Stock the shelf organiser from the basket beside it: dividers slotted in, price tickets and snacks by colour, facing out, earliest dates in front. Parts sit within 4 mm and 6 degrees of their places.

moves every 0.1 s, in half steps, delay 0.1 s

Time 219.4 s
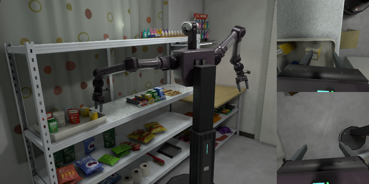C515 R736627715519595477417504445110e705496696 L415631626491599504564509424067e486542595

L490502503501500497500
L479504508
L461508513500500496500
L448514518500500493500
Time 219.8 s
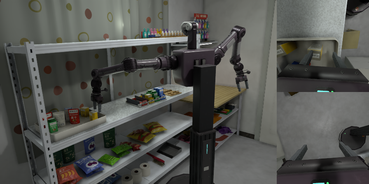C515 R736627715519595477417504445110e705496696 L411632627493600504564508424067e484543599

L456522516497500490500
L475524510492500491500
L490522503493500495500
L500516496
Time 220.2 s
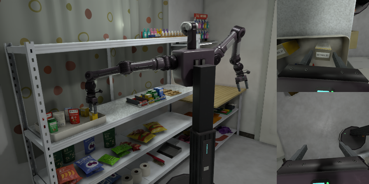C515 R736627715520595477417504445110e705496696 L402638631500600501564501423067e474550620

L503506494498500501500
hold
hold
hold
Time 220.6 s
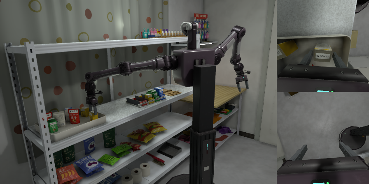C515 R736627715519595477417504445110e705496696 L402639630500600500564500423067e473552624

hold
hold
L503498498
L504500500
